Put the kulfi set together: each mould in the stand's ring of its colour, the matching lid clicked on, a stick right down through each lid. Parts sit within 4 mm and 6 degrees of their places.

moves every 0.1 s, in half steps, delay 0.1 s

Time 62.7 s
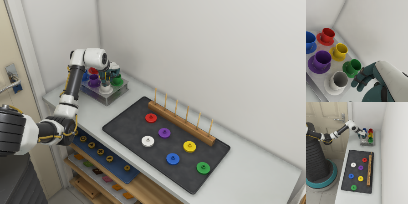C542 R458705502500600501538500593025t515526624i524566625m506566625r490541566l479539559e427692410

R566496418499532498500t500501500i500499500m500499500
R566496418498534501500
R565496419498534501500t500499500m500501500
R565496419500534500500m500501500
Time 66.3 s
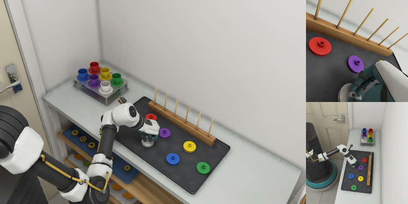C542 R503734448500600500593500536008t515534624i524557626m507556625r490540561l479540555e457698362

R495450503499492498500r500501497l500500498
R493422507500486500500i498493497m499496498l500501498
R485404514500480500500t501512496r500501498l500501498
R475400528500474500500i498492497m499495498r500501498
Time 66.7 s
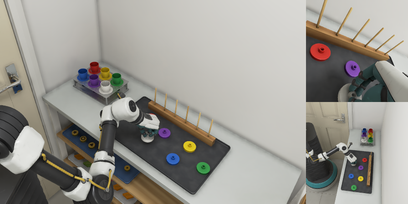C542 R502722449500600500590500543007t515534624i524556626m506556625r490541558l479540553e464693362

R464408544500470500500t501513496l500501499
R454424558500470500500r500501499l500501499
R445440570500468500500
R439460579500468500500t501513496i498492497r499501499
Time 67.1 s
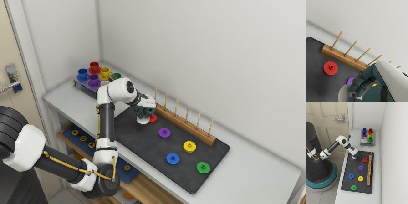C542 R494704460501600500578499562006t515535624i524556626m506555625r490542557l478541551e460693377

R434474582500468500500
R434486582500466500500
R435492584500466500500
R435496584500466500500
